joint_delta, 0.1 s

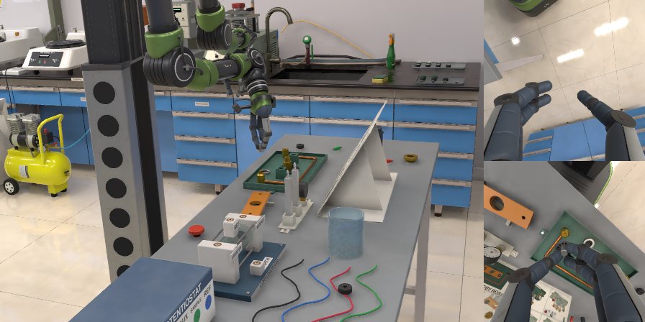R joints -64 -1 89 -35 -108 -63, 280 55 138, 1 0 -100, -53 85 0, 1, tips 0 -11 145, 12 10 147, -12 5 145. L joints 83 10 78 -37 -71 -111, 77 704 150, 0 0 -100, -82 58 0, 38, tips 0 29 145, 12 -27 146, -12 -27 147. Torso joints 799. Base. Camera 541 -1614 651, -18 93 -32, 98 17 -5

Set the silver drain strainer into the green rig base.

R462592348524537560499t500504499i500496498m500501500 L500500501500500500499t500500500i500501500m500500500 B500500500
